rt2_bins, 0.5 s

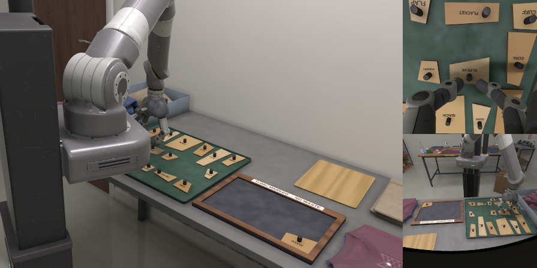R 414 458 55, -1 2 -100, -38 93 2, 22, tips 0 -23 176, 30 122 159, 0 22 178, -30 122 159. Base. Camera -195 -849 713, 49 77 -40, 86 -51 8

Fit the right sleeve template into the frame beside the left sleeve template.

0 127 128 111 128 128 128 218 128 128 128 128 128 128 128 128 128 128 128 128 128 128 128
